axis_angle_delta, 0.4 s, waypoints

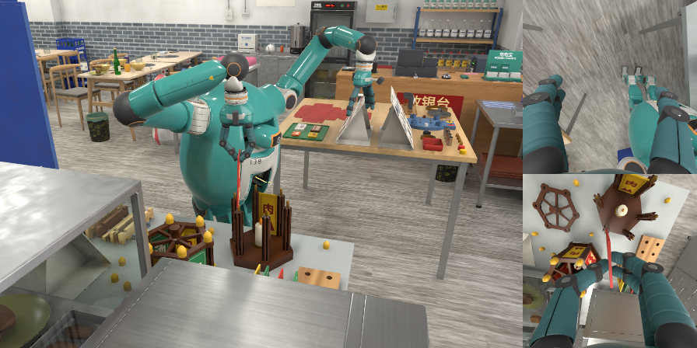R 378 -338 366, 1 3 -100, 73 68 3, 0, tips 0 -7 144, 12 7 146, -12 7 146. L 340 328 370, 0 0 -100, 0 -100 0, 126, tips 0 75 145, 12 -74 147, -12 -74 147. Base. Camera 1148 -1044 756, -64 66 -39, 72 70 0

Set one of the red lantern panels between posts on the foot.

right position: -5.2 3.6 -1.8; rotation: 0.12 -0.05 0.99 10.3; thumb: 0.0 3.0 -2.0; index: 0.0 -2.4 -1.4; middle: 0.0 -2.4 -1.4
left position: 0.0 0.0 0.0
base: 0.0 0.0 0.0
